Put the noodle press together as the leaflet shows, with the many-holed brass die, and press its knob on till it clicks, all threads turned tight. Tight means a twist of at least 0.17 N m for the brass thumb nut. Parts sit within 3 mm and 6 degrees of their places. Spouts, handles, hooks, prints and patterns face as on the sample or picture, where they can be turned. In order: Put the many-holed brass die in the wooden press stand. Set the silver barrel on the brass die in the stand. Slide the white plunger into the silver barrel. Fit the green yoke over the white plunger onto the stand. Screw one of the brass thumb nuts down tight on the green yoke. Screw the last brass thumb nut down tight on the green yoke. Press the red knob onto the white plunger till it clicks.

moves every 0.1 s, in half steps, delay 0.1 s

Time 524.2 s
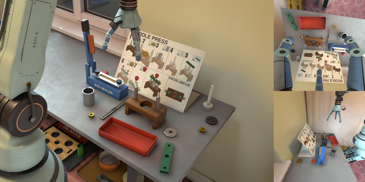C535 R494615487500600500452500588142t500418647i571541647m429541647e448527418

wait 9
R502500500500502500500t500501500i499500500m501500500
R512500503500508500500t500512500i490494500m510494500
R528500506500516500500
R557502512500522500500t500511499i491495499m509495499
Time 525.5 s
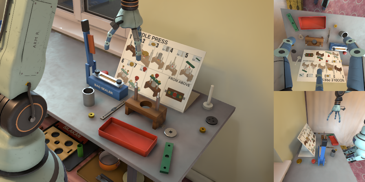C535 R497615487500600500457500590129t500428647i563536647m437536647e449528420

R581502517500526500500t500507499i491495499m509495499
R595502518500528500500t500506500i490495500m510495500
R601500517500530498500t500505500i490494500m510494500
R603500519498532498500t500506500i489494500m511494500
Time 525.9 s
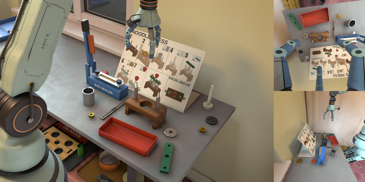C535 R517615491500600500477500597107t500436647i552530647m448530647e460535428

R602500519498530498500t500507500i490494500m510494500
R597502518500528498500t500508500i490494500m510494500
R589502514502528498500t500508500i490494496m510494496
R565502510500524498500t500508500i490494493m510494493
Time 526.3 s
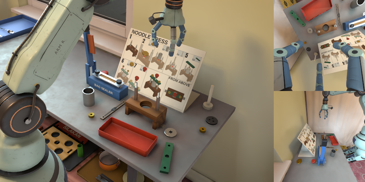C535 R538615495500600499500501600082t500445647i540523646m460523646e474548437

R539500507500518498500t500509500i495497496m505497496
R516500505500512498500t500510499i496498495m504498495
R504500502t500512493
Rt500507497i496497498m504497498
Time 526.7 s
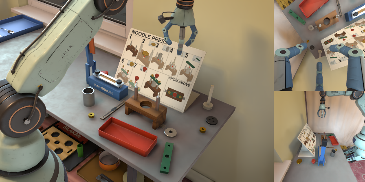C535 R543615496500600499509501600063t500457645i532519639m468519639e478553439

Rt500513499i485491493m515491493
Rt500502497i501500500m499500500
Rt500506497i495497498m505497498 B501502502
Rt500496498i508505503m492505503 B502506506
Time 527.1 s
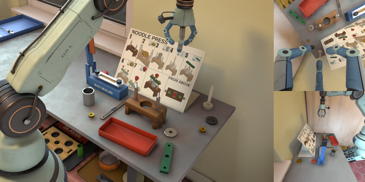C535 R543615496500600499509501600049t500465640i527515637m473515637e478553440

Rt500498498 B504511510
Rt500497498 B506516513
B507520517
Rt500500499 B508524520
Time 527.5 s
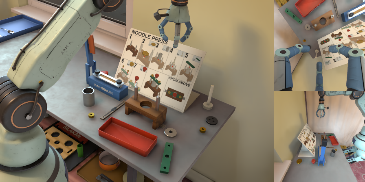C535 R538615507500600499505501600058t500463639i532518639m468518639e475553448

B509527523
B510530526
B511532529
B511534530
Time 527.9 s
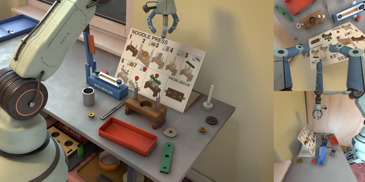C535 R526615529501600499497501600058t500464638i532519639m468519639e468553465

B512537532
B512538532
B512537532
B512537533
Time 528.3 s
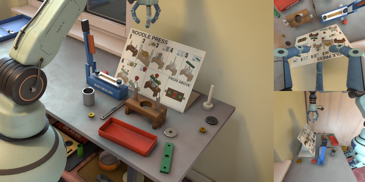C535 R509615555501600499487501599058t500464638i532519639m468519639e458553485

B512537532
B512536531
B511534529
B511531528
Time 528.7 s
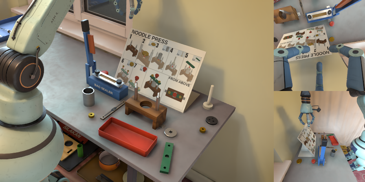C535 R490616578501600499478501598058t500464638i532519639m468519639e446553504

B510528525
B508525522
B507522519
B506518516
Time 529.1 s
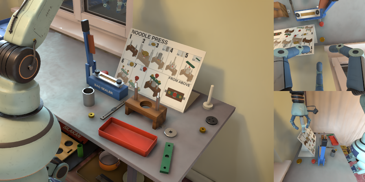C535 R475615593501600499471501596058t500464638i532519639m468519639e436553516

B505514512
B504509508
B502504504
hold
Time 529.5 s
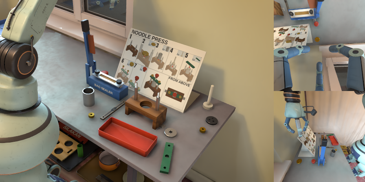C535 R469616599501600499469501595058t500464638i532519639m468519639e433553521

hold
hold
hold
R500502502
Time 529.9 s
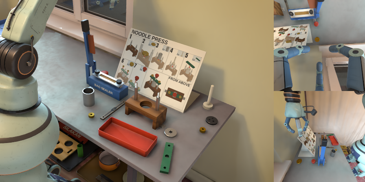C535 R470615599501600499469501595058t500464638i532519639m468519639e433553521

R502514502500502500500
R504530506500504500500
R509556513500506500500
R511582519500508500500
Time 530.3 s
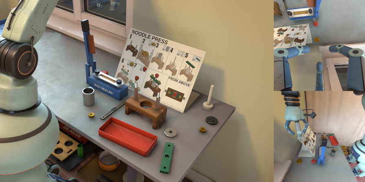C535 R471622600501600499471501596058t500464638i532519639m468519639e434555523

R513598521500508500500
R513600521500508500500
R513602521502508500500
R515604521502508500500
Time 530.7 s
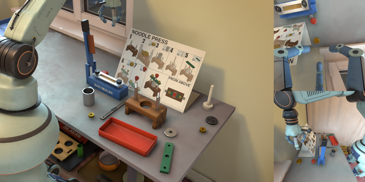C535 R474644605500600499477501597058t500464638i532519639m468519639e437565529

R519604519500510498500
R521604517500510498500
R521602515502508500500
R523604513502508500500
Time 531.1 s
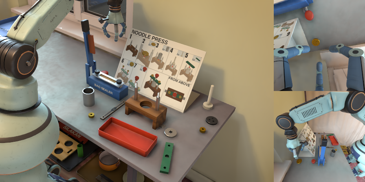C535 R478667609501600499484501599058t500464638i532519639m468519639e441580535

R527604510502508500500
R528602506502508500500
R526590500502508498500
R522574497500506498500
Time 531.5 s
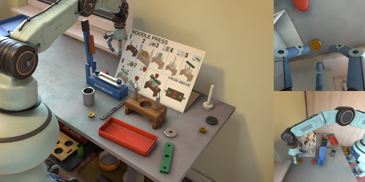C535 R484689610501600499490501600058t500464638i532519639m468519639e445597539

R514554497
R504536500
R500516500502500500500
hold
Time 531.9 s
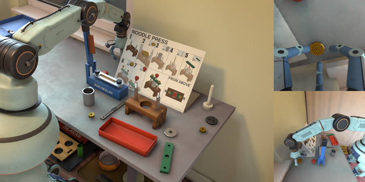C535 R486697610501600499491501600058t500464638i532519639m468519639e447604540

hold
hold
R506510498
R510520495500502500500
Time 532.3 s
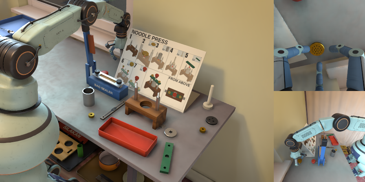C535 R486698610501600499491501600058t500464638i532519639m468519639e447604539

R512524493
R512522495
R508524495
R502528498
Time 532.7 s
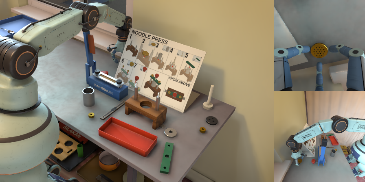C535 R488703609501600499492501600058t500464638i532519639m468519639e448608539

R500524500
R500518500t500502499i496498494m504498494
R500514500t500505494
R500512500t500504495i496497495m504498495
